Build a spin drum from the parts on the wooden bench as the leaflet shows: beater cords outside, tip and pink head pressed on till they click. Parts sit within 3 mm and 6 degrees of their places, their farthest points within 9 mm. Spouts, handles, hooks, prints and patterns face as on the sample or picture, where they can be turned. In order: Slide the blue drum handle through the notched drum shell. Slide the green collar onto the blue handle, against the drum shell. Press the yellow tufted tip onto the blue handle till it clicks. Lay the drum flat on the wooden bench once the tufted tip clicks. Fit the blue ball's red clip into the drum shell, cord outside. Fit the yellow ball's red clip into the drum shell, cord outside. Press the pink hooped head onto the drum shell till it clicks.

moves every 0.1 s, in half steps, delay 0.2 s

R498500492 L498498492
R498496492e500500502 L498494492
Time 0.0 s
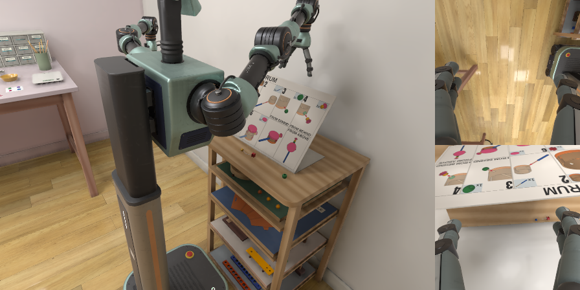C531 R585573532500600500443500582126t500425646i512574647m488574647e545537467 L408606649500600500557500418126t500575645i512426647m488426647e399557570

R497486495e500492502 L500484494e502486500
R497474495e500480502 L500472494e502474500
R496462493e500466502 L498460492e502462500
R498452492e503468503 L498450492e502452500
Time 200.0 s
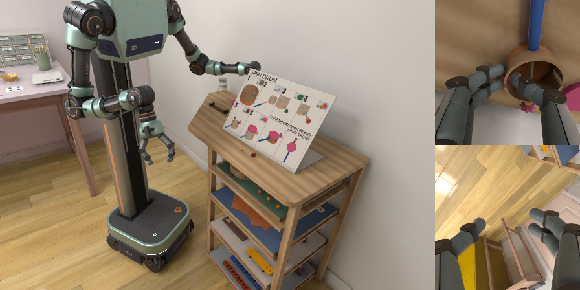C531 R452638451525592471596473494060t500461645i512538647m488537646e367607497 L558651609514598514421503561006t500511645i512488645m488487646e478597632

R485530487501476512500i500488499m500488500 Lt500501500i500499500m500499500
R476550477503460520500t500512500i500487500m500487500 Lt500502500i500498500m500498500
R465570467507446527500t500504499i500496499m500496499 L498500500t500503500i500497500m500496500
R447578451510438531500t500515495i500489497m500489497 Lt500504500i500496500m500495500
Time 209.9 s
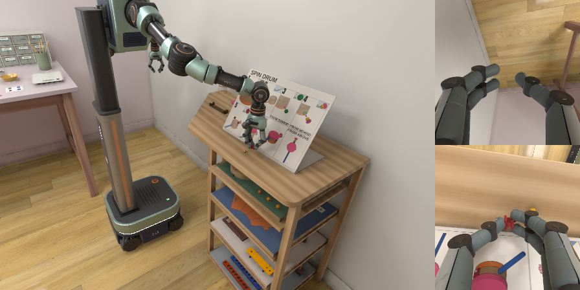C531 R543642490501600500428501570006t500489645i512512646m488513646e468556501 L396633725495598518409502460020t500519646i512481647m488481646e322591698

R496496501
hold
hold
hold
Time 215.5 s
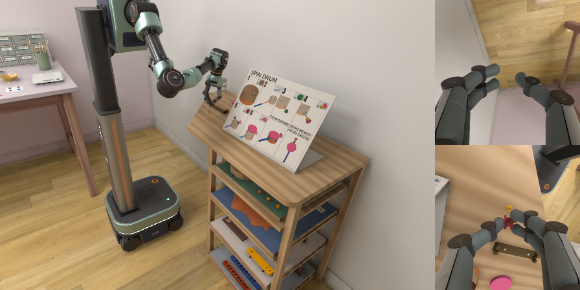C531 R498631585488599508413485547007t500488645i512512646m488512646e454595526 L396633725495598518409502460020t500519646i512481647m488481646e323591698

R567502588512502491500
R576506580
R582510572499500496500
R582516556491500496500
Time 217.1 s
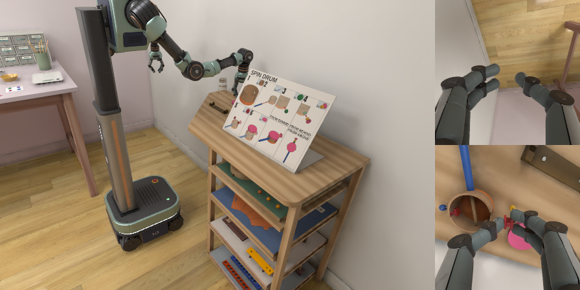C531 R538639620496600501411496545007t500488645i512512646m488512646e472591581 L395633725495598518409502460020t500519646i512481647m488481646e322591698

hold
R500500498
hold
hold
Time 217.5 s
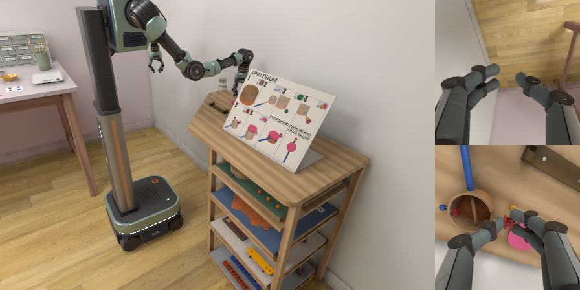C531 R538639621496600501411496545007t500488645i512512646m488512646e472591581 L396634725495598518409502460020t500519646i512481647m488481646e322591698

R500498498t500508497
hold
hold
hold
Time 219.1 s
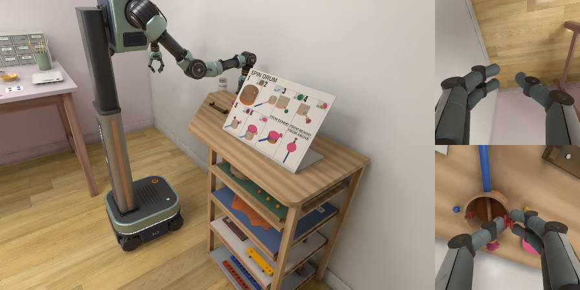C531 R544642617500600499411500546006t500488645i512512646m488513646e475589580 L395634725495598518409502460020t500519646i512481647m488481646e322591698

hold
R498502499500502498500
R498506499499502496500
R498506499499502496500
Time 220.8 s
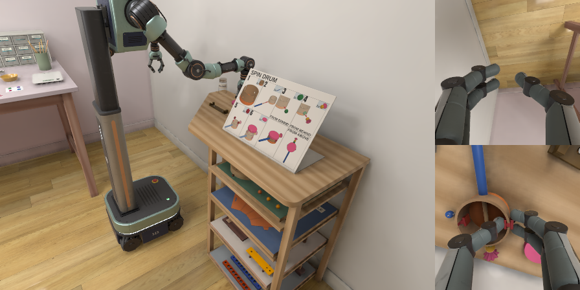C531 R544650617502600498412502547006t500488645i512512646m488512646e473590580 L395634725495598518409502460020t500519646i512481647m488481646e322591698

hold
hold
R500500498t500512495i500492497m500491496
R500498498t500510496i500493497m500492497
Rt500503499i500498499m500497499
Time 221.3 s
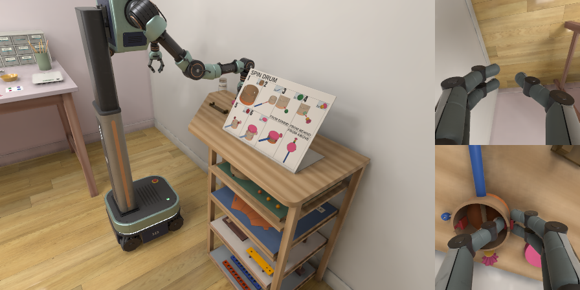C531 R544651617502600498412502547006t500489645i512512646m488512646e473590581 L395634725495598518409502460020t500519646i512481647m488481646e322591698

R498498499t500499500i500501500m500501500
Rt500497500i500503500m500502500
Rt500497500i500503500m500503500
Rt500496500i500504500m500504500
Rt500495500i500505500m500505500
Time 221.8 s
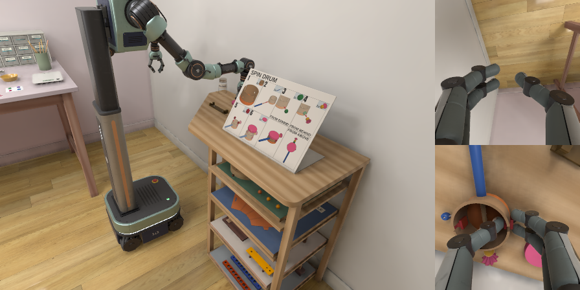C531 R544651617502600498412502547010t500486646i512514646m488514646e473590580 L396634725495598518409502460020t500519646i512481647m488481646e322591698

Ri500503500m500502500
hold
hold
R500496498t500496499i500504500m500504500
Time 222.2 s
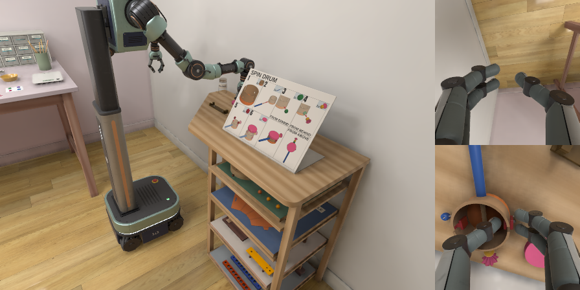C531 R544651617502600498412502547020t500481646i512518646m488518646e473590580 L396634725495598518409502460020t500519646i512481647m488481646e322591698

R500486498t500487500i500513501m500513501
R500474498t500480500i500520500m500521500
R498462499t500475500i500525500m500525500
R498454500t500477500i500524500m500524500
R495452512
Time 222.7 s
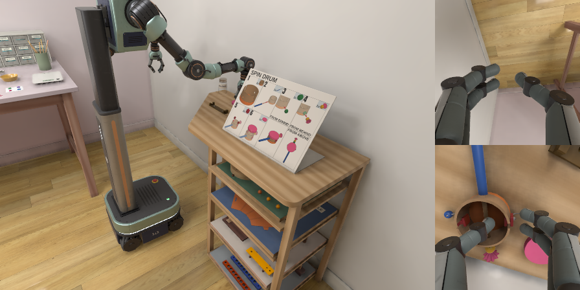C531 R544648617502600498412502547049t500466646i512532647m488532647e473590580 L396634725495598518409502460020t500519646i512481647m488481646e322591698

R492458525
R489480540
R488496550
R484506553502500501500t500499500
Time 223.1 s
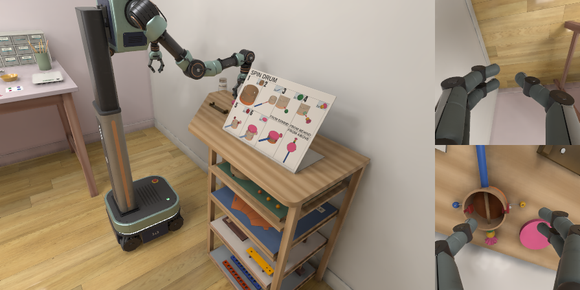C531 R543639621502600498412502547087t500448646i512551647m488551647e473589584 L395633725495598518409502460020t500519646i512481647m488481646e322591698

R484508553
R484508551
R485508549
R486506545502500501500
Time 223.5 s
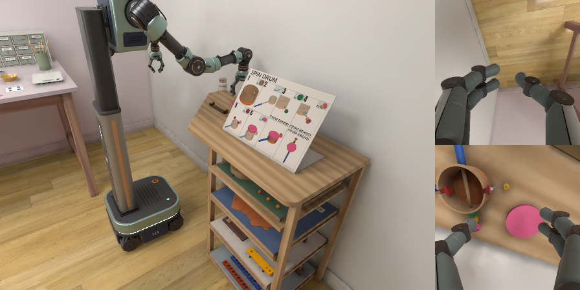C531 R540640632501600499412501547088t500447646i512552647m488552647e472587590 L396634725495598518409502460020t500519646i512481647m488481646e322591698

R490506533
R494502518
hold
hold
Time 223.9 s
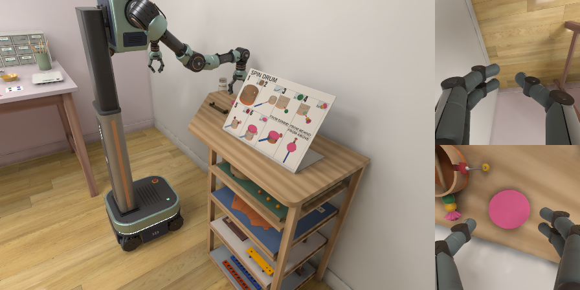C531 R538642643500600500412500547088t500447646i512552647m488552647e472583597 L395634725495598518409502460020t500519646i512481647m488481646e322591698

hold
R499510496
R499526496
R499538496
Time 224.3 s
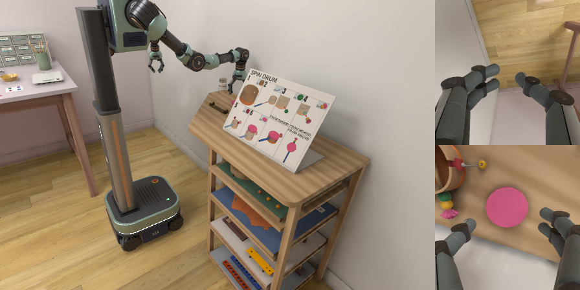C531 R538643643500600500412500547088t500447646i512552647m488552647e472583597 L395634725495598518409502460020t500519646i512481647m488481646e322591698

R499542496
R499538496
R499528496
R499520496
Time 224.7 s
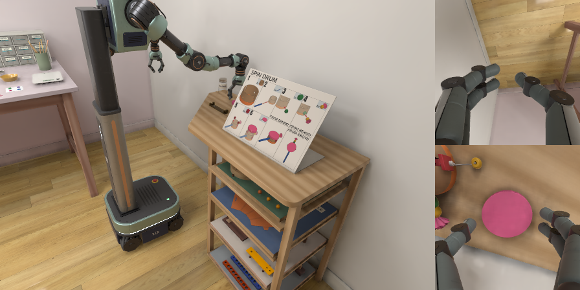C531 R538652642500600500412500547088t500447646i512552647m488552647e473583597 L396634725495598518409502460020t500519646i512481647m488481646e322591698

R500514498
R500508498
hold
hold
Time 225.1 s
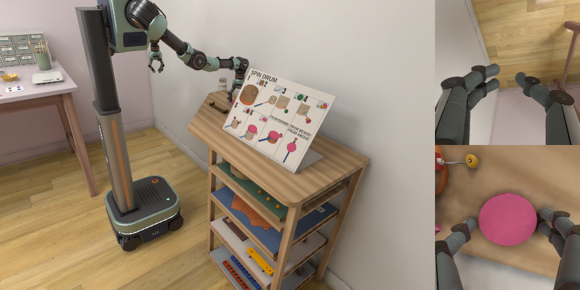C531 R538655642500600500412500547088t500447646i512552647m488552647e474582598 L395633725495598518409503460020t500519646i512481647m488481646e322591698

hold
R497502497
Rt500505500i500496500m500496500
hold
Ri500495500m500495500
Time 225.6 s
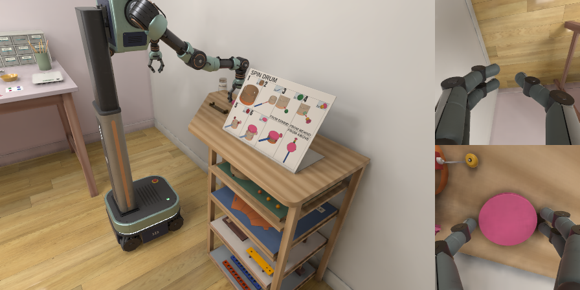C531 R538655642500600500412500547088t500447646i512552647m488552647e474582598 L395634725495598518409502460020t500519646i512481647m488481646e322591698

Ri500495500m500495500
Ri500495500m500495500
Rt500497500i500495500m500495500
Ri500495500m500495500
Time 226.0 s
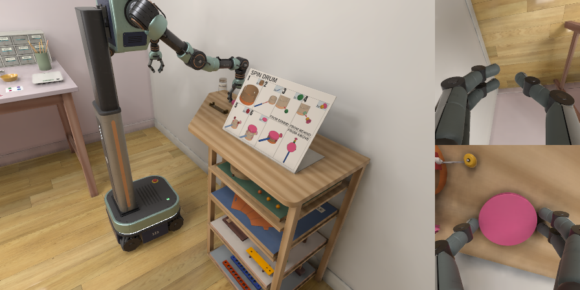C531 R538655643500600500412500547080t500451646i512548646m488548646e474582598 L395634725495598518409502460020t500519646i512481647m488481646e322591698

Rt500502500i500497500m500497500
Rt500509499i500493500m500494500
Rt500515499i500490500m500490500
Ri500489500m500489500
Rt500511500i500488500m500488500
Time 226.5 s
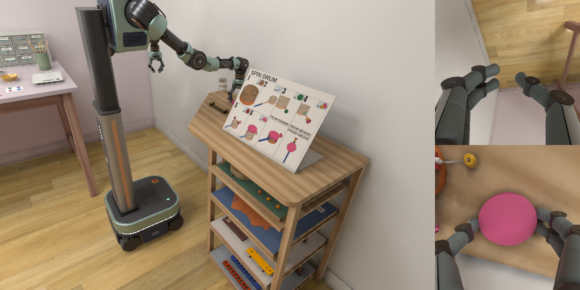C531 R538655643500600500412500547075t500454645i512546646m488546646e473582598 L395634725495598518409502460020t500519646i512481647m488481646e322591698

Rt500512499i500487499m500487499
hold
R501498496t500510500i500491500m500491500
R499490496t500507500i500493500m500493500
R499476496t500505500i500496500m500496500
R497462497t500503500i500497500m500497500
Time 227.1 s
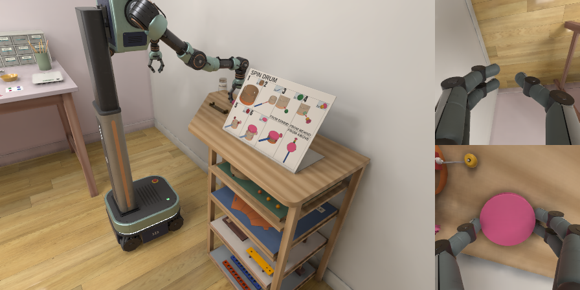C531 R538655642500600500412500547070t500455646i512543646m488542646e473582597 L396634725495598518409502460020t500519646i512481647m488481646e322591698

R497460497t500502500i500498500m500498500
R498462499t500502500i500499500m500499500
R498474499t500501500
R500488498i500499500m500499500
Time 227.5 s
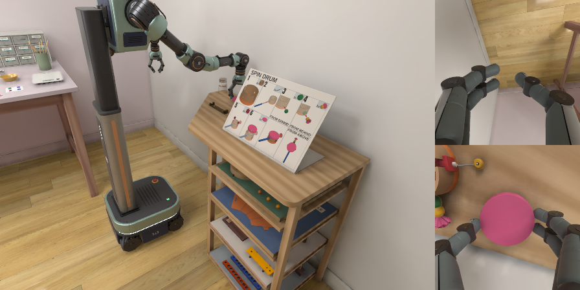C531 R538647642500600500412500547071t500455646i512543646m488543646e472584597 L395633725495598518409502460020t500519646i512481647m488481646e322591698

Rt500502500m500498500
Rt500505500i500497500m500497500
Rt500507500i500496500m500496500
R500490494m500495500
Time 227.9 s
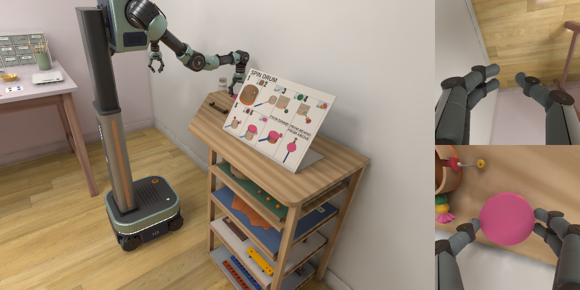C531 R538646642500600500412500547072t500454646i512543646m488543646e472583597 L396634725495598518409502460020t500519646i512481647m488481646e322591698

R505474488i500495500
R514470474
R527474452t500505500i500496500m500496500
R536486437t500504500
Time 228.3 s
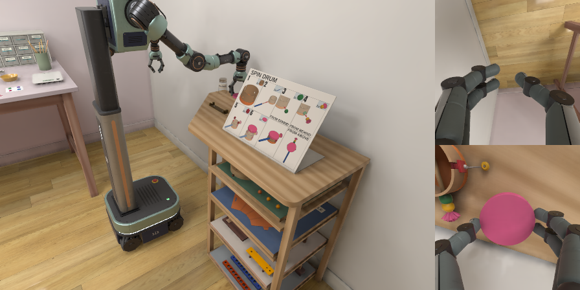C531 R540642640500600500412500547071t500455646i512543646m488543647e473584595 L395634725495598518409502460020t500519646i512481647m488481646e322591698

R541494432i500497500m500497500
R538498437502500500500t500503500
R531498449
R518500467
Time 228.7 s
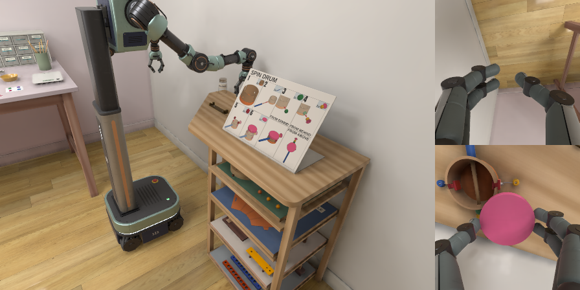C531 R548640627500600501412500547071t500455646i512543646m488543647e478583587 L396633725495598518409502460020t500519646i512481647m488481646e322591698

R507498486t500505500
hold
Rm500496500
Ri500496500
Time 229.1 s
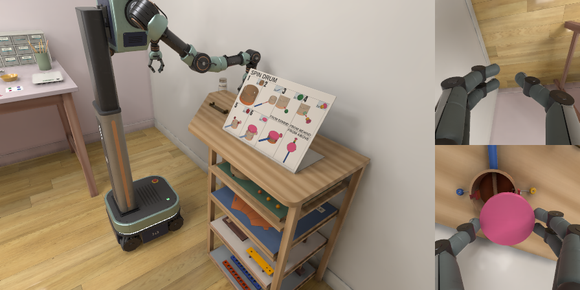C531 R551640623500600501412500547071t500455646i512543646m488543647e480582585 L396633725495598518409502460020t500519646i512481647m488481646e322591698

hold
R499498496
R499502488
R499506478
R499510469
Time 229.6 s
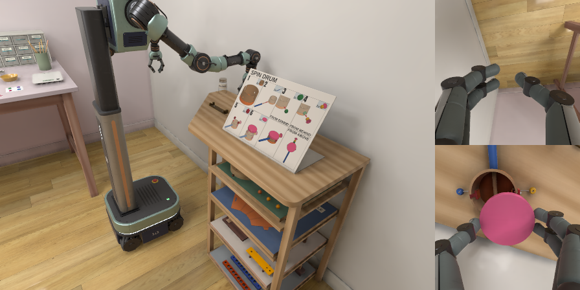C531 R551641622501600501412500547071t500455646i512543646m488543647e480583584 L396634725495598518409502460020t500519646i512481647m488481646e322591698

R499512463
R502510465
R500506473
R499502486
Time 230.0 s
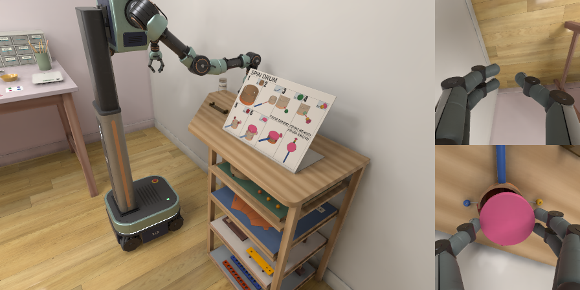C531 R551643615501600501412500547072t500454646i512543647m488543647e479585579 L396633725495598518409502460020t500519646i512481647m488481646e322591698

R499500494t500508499i500494500m500494500
R500504498t500512499i500492500m500492500
R498510499t500515498i500490499m500490499
R498514499i500489499m500489499
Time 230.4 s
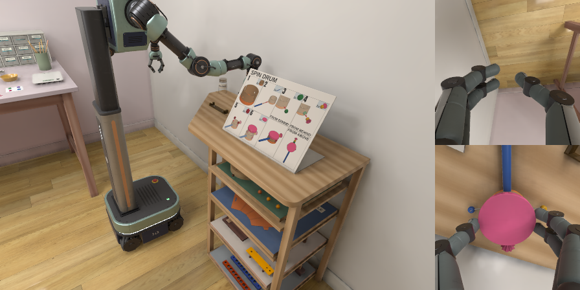C531 R551644613501600501412500547073t500453646i512544647m488544647e479585578 L396634725495598518409502460020t500519646i512481647m488481646e322591698

R498514499
R498508499500500498500t500514499
Rt500513499i500489499m500490499
R498502499i500490499
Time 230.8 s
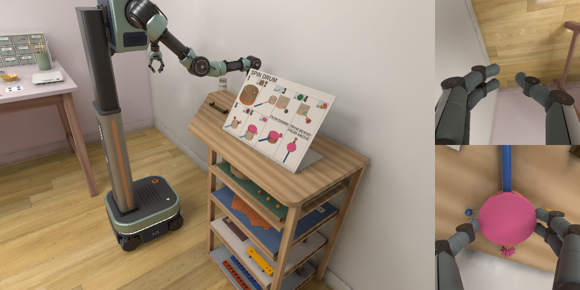C531 R551647613501600501412501547073t500454645i512544647m488544647e479586578 L396633725495598518409502460020t500519646i512481647m488481646e322591698

Rt500512499
Rt500509500i500493500m500493500
R500500498t500503500i500498500m500498500
R499496496t500499500i500501500m500501500
R499490496t500498500i500502500m500502500
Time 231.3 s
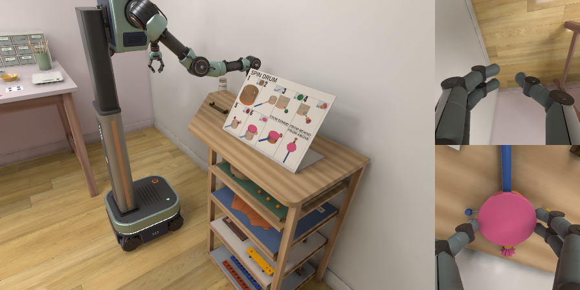C531 R551647613501600501412501547075t500453645i512545646m488544646e479586579 L395634725495598518409502460020t500519646i512481647m488481646e322591698

R497484497t500497500i500503500m500503500
R497480497499500502500t500497500i500503500m500504500
R498480499i500503500
Rt500499500
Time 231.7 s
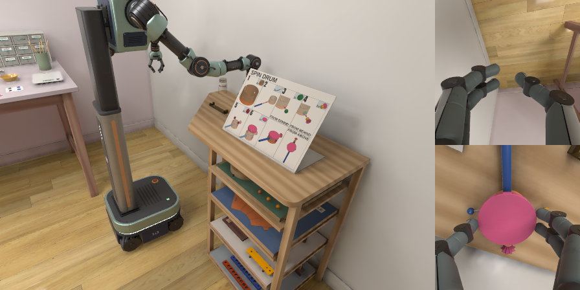C531 R551645613501600500412500547081t500449645i512547646m488547647e479586578 L396633725495598518409502460020t500519646i512481647m488481646e322591698

R500494498
Rt500507500i500495500m500495500
Rt500514500i500487500m500488500
Rm500488500
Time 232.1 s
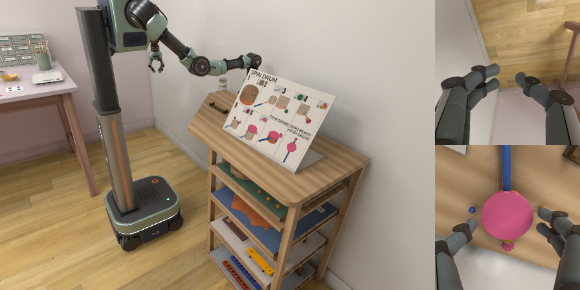C531 R551643613500600500412500547081t500450645i512548646m488548646e479585578 L396634725495598518409502460020t500519646i512481647m488481646e322591698

Ri500495500m500495500
Rt500504500i500495500m500495500
Ri500497500m500497500
Rt500512498i500489499m500489499
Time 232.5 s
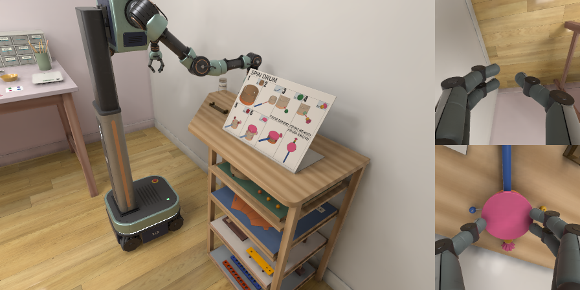C531 R551643613500600500412500547059t500462645i512538646m488538647e479585578 L396633725495598518409502460020t500519646i512481647m488481646e322591698

Rt500504500i500497500m500497500
Rt500499500i500501500m500500501
Rt500495501m500503501
Rm500502500
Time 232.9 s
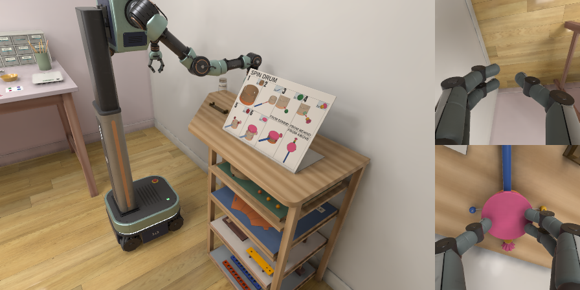C531 R551643613500600500412500547047t500468645i512532646m488533647e479585578 L396634725495598518409502460020t500519646i512481647m488481646e322591698

hold
hold
R498506499
R498514500
R498518500
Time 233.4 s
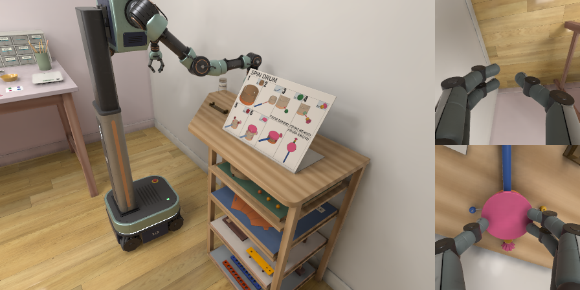C531 R551644613500600500412500547053t500465645i512535646m488534647e479585578 L396633725495598518409502460020t500519646i512481647m488481646e322591698

R498524499
R497530497i500500501
R497536497
R499538496
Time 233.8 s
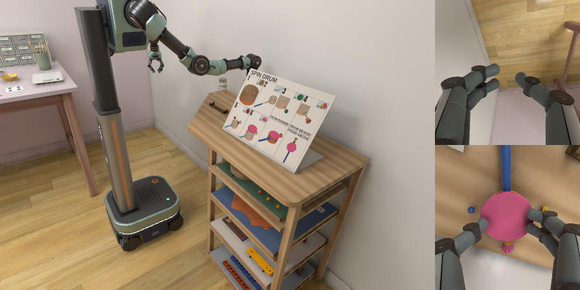C531 R551645613501600500412501547053t500464645i512534646m488534646e480584579 L395633725495598518409503460020t500519646i512481647m488481646e322591698

R497536497m500501501
R497526497
R497512497m500501502
R499500496i500501502
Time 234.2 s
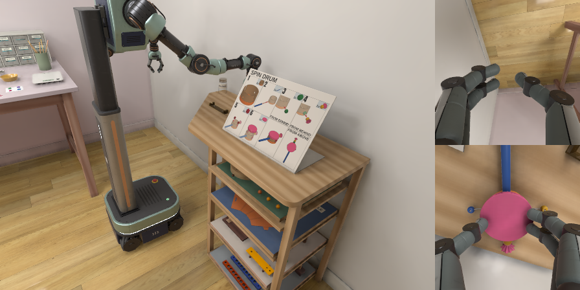C531 R551645613501600500412500547053t500464645i512534646m488534646e480584579 L395634725495598518409503460020t500519646i512481647m488481646e323591698

R497492497
R495490495m500501501
hold
Ri500499499m500500499
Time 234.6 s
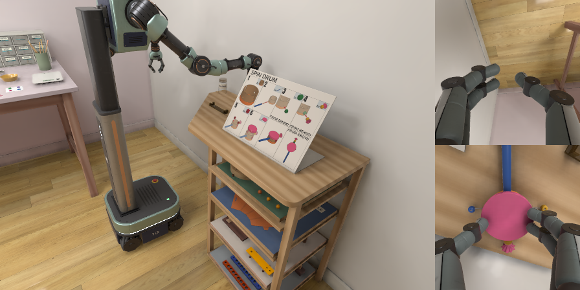C531 R551644613500600500412500547054t500464645i512535648m488535648e479585579 L396634725494598518409502460020t500519646i512481647m488481646e322591698

Rm500499499
R500496498t500496500i500503499m500503499
R500484500t500488500i500512500m500512500
R500468500t500482500i500518500m500518500
